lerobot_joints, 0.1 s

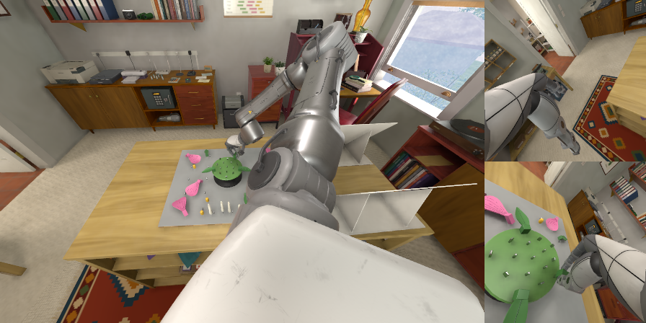R joints 41 110 -85 112 -152 22 -105, 391 -623 118, -1 -19 -98, 99 -16 3, 3, tips 16 37 134, 17 64 135, 7 48 68, -11 47 60. L joints 78 65 -45 129 73 -99 76, 587 191 483, 0 0 -100, -100 0 0, 104, tips 9 10 133, 25 -112 135, 6 -113 135, -11 -113 131. Torso joints 837. Base. Head -65 45. Camera 89 -75 698, 30 -64 -71, -90 -43 0
{"right_j1.pos": 41.4, "right_j2.pos": 110.3, "right_j3.pos": -85.2, "right_j4.pos": 112.0, "right_j5.pos": -152.3, "right_j6.pos": 21.6, "right_j7.pos": -104.7, "right_grip.pos": 2, "right_thumb_x.pos": 16.4, "right_thumb_y.pos": 37.3, "right_thumb_z.pos": 133.7, "right_index_x.pos": 17.3, "right_index_y.pos": 63.9, "right_index_z.pos": 135.2, "right_middle_x.pos": 7.2, "right_middle_y.pos": 48.2, "right_middle_z.pos": 68.2, "right_ring_x.pos": -10.7, "right_ring_y.pos": 46.9, "right_ring_z.pos": 60.2, "left_j1.pos": 78.2, "left_j2.pos": 65.4, "left_j3.pos": -44.7, "left_j4.pos": 129.0, "left_j5.pos": 73.1, "left_j6.pos": -99.0, "left_j7.pos": 75.6, "left_grip.pos": 100, "left_thumb_x.pos": 8.8, "left_thumb_y.pos": 9.9, "left_thumb_z.pos": 133.1, "left_index_x.pos": 24.9, "left_index_y.pos": -112.5, "left_index_z.pos": 134.8, "left_middle_x.pos": 6.5, "left_middle_y.pos": -112.5, "left_middle_z.pos": 135.3, "left_ring_x.pos": -11.4, "left_ring_y.pos": -113.3, "left_ring_z.pos": 131.3, "t1.pos": 837.4, "forward.pos": 0.0, "left.pos": 0.0, "turn_left.pos": 0.0, "pan.pos": -64.6, "tilt.pos": 45.1}

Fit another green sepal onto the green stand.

{"right_j1.pos": 41.2, "right_j2.pos": 109.8, "right_j3.pos": -85.2, "right_j4.pos": 112.0, "right_j5.pos": -153.5, "right_j6.pos": 22.1, "right_j7.pos": -103.6, "right_grip.pos": 0, "right_thumb_x.pos": 20.4, "right_thumb_y.pos": 66.3, "right_thumb_z.pos": 121.7, "right_index_x.pos": 22.5, "right_index_y.pos": 35.1, "right_index_z.pos": 121.3, "right_middle_x.pos": 7.2, "right_middle_y.pos": 48.2, "right_middle_z.pos": 68.1, "right_ring_x.pos": -10.7, "right_ring_y.pos": 46.9, "right_ring_z.pos": 60.2, "left_j1.pos": 78.2, "left_j2.pos": 65.3, "left_j3.pos": -44.7, "left_j4.pos": 129.0, "left_j5.pos": 73.1, "left_j6.pos": -99.0, "left_j7.pos": 75.6, "left_grip.pos": 100, "left_thumb_x.pos": 8.8, "left_thumb_y.pos": 9.9, "left_thumb_z.pos": 133.1, "left_index_x.pos": 24.9, "left_index_y.pos": -112.5, "left_index_z.pos": 134.8, "left_middle_x.pos": 6.5, "left_middle_y.pos": -112.5, "left_middle_z.pos": 135.3, "left_ring_x.pos": -11.4, "left_ring_y.pos": -113.3, "left_ring_z.pos": 131.3, "t1.pos": 837.5, "forward.pos": -0.1, "left.pos": 0.0, "turn_left.pos": 0.0, "pan.pos": -64.4, "tilt.pos": 45.1}
